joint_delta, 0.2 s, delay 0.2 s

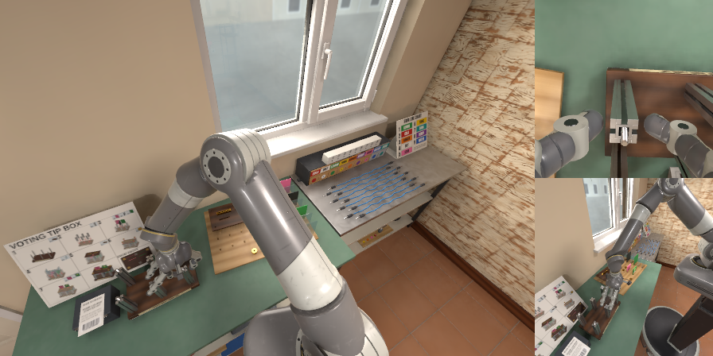R joints -27 46 29 107 -45 41 -43, 397 410 146, 0 2 -100, -33 94 2, 37, tips 0 -31 175, 30 121 160, 0 29 178, -30 119 161. Torso joints 869. Base. Camera 21 145 962, 71 -11 -70, -16 -99 0

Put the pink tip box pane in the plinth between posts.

R523452531504521552460502t500499500i500503497m500501500r500504496
